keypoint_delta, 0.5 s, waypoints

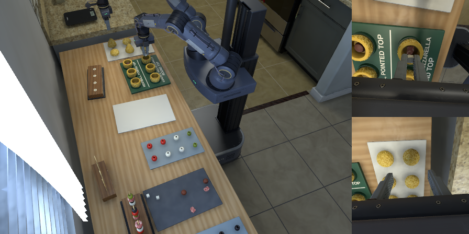R -432 1019 1564, 0 100 0, -35 0 94, 67. L -189 1104 1393, 0 100 0, 93 0 36, 12. Base. Camera 1191, 0 78 63, 100 0 0

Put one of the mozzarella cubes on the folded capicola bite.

R500500499501500502499500501 L500522500519501508480500493 B500500500
